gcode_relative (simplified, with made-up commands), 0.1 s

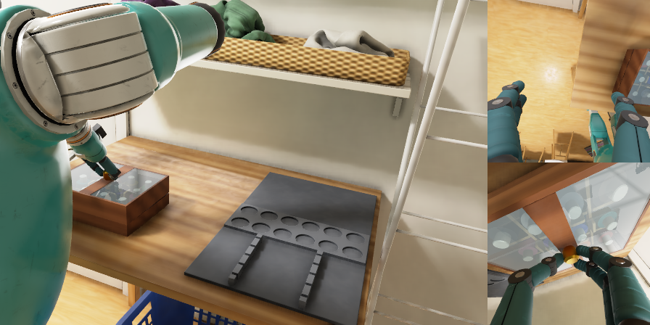R 425 14 97, 60 -3 -80, 33 92 21, 14, tips 0 -14 144, 12 19 146, -12 15 146. L 441 327 209, 0 0 -100, 0 -100 0, 126, tips 0 75 145, 12 -74 147, -12 -74 147. Base. Camera -318 -494 498, 90 22 -38, 27 -96 8

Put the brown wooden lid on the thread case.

T1 G91 G1 X0.0 Y0.0 Z0.0 A0.0 B0.0 C0.0 S8.5
T1 M100 (thumb) 0.0 -11.5 5.4
T1 M100 (index) 0.0 9.9 3.4
T1 M100 (middle) 0.0 10.5 3.7
